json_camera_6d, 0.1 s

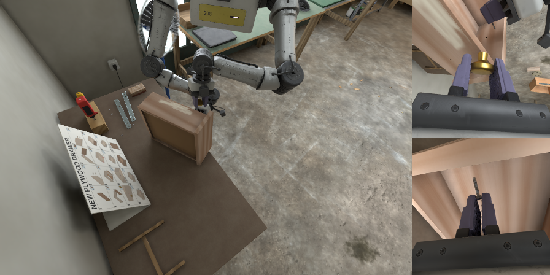R -41 -60 941, -40 88 -26, -18 -35 -92, 7. L -27 -148 799, -9 71 69, 94 -17 29, 29. Base. Camera 1700, 5 -53 -85
{"right": {"position": [-0.041, -0.060, 0.941], "rotation": [0.899, 0.323, -0.295, -0.175, -0.352, -0.919], "gripper": 0.007}, "left": {"position": [-0.027, -0.148, 0.799], "rotation": [-0.326, -0.680, 0.657, 0.941, -0.168, 0.293], "gripper": 0.029}, "base": [0.000, 0.000, 0.000]}

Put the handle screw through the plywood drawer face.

{"right": {"position": [-0.046, -0.037, 0.931], "rotation": [0.903, 0.334, -0.269, -0.146, -0.350, -0.925], "gripper": 0.000}, "left": {"position": [-0.027, -0.148, 0.798], "rotation": [-0.325, -0.681, 0.656, 0.941, -0.167, 0.293], "gripper": 0.000}, "base": [0.000, 0.000, 0.000]}
